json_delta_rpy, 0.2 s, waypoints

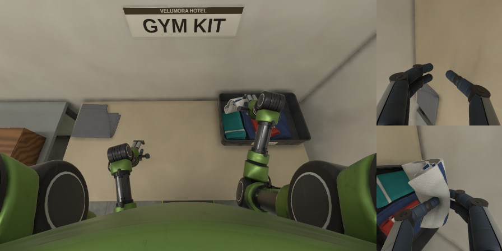R 568 -303 333, 79 3 -62, 62 0 79, 8, tips 0 -7 141, 12 19 146, -12 19 146. L 371 258 186, 67 -7 -74, -74 0 -67, 25, tips 0 21 145, 12 -20 147, -12 -20 146. Base. Head 0 64. Camera 94 0 1028, 44 0 -90, 0 -100 0

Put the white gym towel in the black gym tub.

{"right": {"position": {"x": 10.7, "y": -4.9, "z": -5.4}, "rotation": {"roll": 0.0, "pitch": 0.5, "yaw": -0.5}, "grip": 0.00, "thumb": {"thumb_x": 0.0, "thumb_y": 21.8, "thumb_z": -12.8}, "index": {"index_x": 0.0, "index_y": -24.0, "index_z": -10.4}, "middle": {"middle_x": 0.0, "middle_y": -25.0, "middle_z": -11.6}}, "left": {"position": {"x": 0.1, "y": 0.2, "z": -0.1}, "grip": 0.19, "thumb": {"thumb_x": 0.0, "thumb_y": -0.3, "thumb_z": -0.1}, "index": {"index_x": 0.0, "index_y": -0.3, "index_z": -0.2}, "middle": {"middle_x": 0.0, "middle_y": -0.4, "middle_z": -0.3}}}
